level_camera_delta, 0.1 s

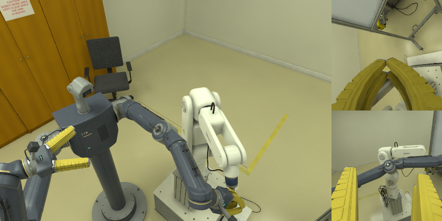R -306 600 472, 82 8 57, 54 28 -80, 110. L 298 897 382, 77 62 11, -51 72 -48, 0. Camera 2173, -1 68 73, 100 1 0

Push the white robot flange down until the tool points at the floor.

R500499503500500500500 L494525543520496507500
